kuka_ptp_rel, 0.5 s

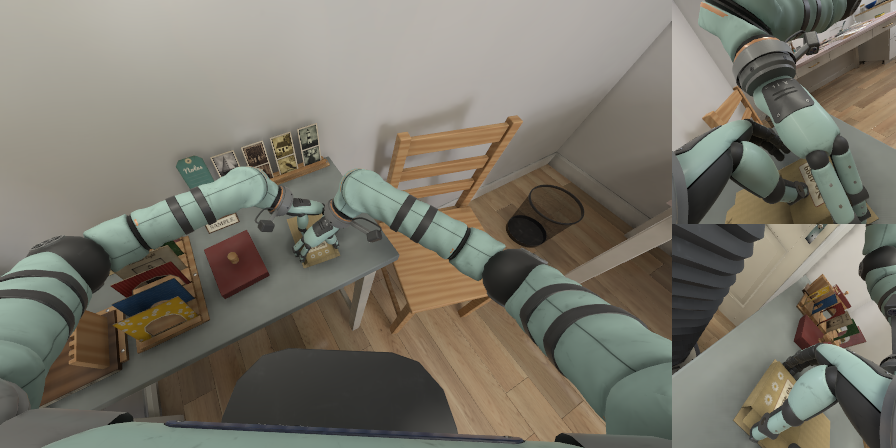R joints 49 16 -51 82 98 -86 -34, 401 56 17, 5 1 -100, -39 92 -1, 73, tips 12 -4 105, 18 82 106, 3 82 106. L joints 46 42 -55 91 107 -56 -4, 438 54 35, -28 -26 -92, -47 88 -10, 40, tips 12 -13 105, 18 -66 106, 4 -65 106. Torso joints 287. Base. Head 2 52. Camera 109 4 583, 55 2 -84, 4 -100 0

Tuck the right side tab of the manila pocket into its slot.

R: PTP_REL {A1 -0.06, A2 -0.20, A3 0.00, A4 -0.51, A5 -0.12, A6 0.17, A7 -0.46}
R: GRIP(76.5)
R: SET_thumb({thumb_x 0.0, thumb_y -4.0, thumb_z -0.6})
R: SET_index({index_x 0.0, index_y 4.6, index_z -0.6})
R: SET_middle({middle_x 0.0, middle_y 3.8, middle_z -0.4})
L: PTP_REL {A1 0.41, A2 -0.06, A3 -0.20, A4 -0.16, A5 0.26, A6 -0.39, A7 0.60}
L: GRIP(39.8)
